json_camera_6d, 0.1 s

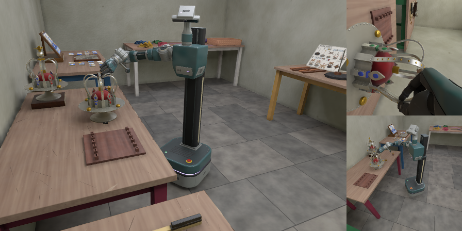R -437 -226 1377, -76 63 -14, 38 28 -88, 0, tips 13 39 124, 17 52 125, 7 45 63, -10 43 56, -22 41 51. Base. Camera 1308, 3 -92 -40
{"arm": {"position": [-0.437, -0.226, 1.377], "rotation": [0.520, 0.724, 0.454, 0.385, 0.276, -0.881], "gripper": 0.000, "thumb": [0.013, 0.039, 0.124], "index": [0.017, 0.052, 0.125], "middle": [0.007, 0.045, 0.063], "ring": [-0.010, 0.043, 0.056], "little": [-0.022, 0.041, 0.051]}, "base": [0.000, 0.000, 0.000]}

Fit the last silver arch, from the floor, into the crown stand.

{"arm": {"position": [-0.437, -0.221, 1.378], "rotation": [0.524, 0.719, 0.457, 0.385, 0.280, -0.880], "gripper": 0.000, "thumb": [0.020, 0.062, 0.114], "index": [0.021, 0.029, 0.113], "middle": [0.007, 0.045, 0.062], "ring": [-0.010, 0.044, 0.055], "little": [-0.021, 0.041, 0.051]}, "base": [0.000, 0.000, 0.000]}
